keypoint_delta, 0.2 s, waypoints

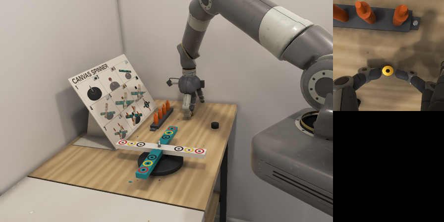R 77 494 1145, 0 100 0, 32 0 95, 31, tips 0 -28 158, 30 125 156, 0 26 160, -30 125 157. Base. Camera 508, -2 39 92, 100 6 0

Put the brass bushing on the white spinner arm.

R501504500500500505497500496t500500500i500500500m500500500r500500500 B500500500
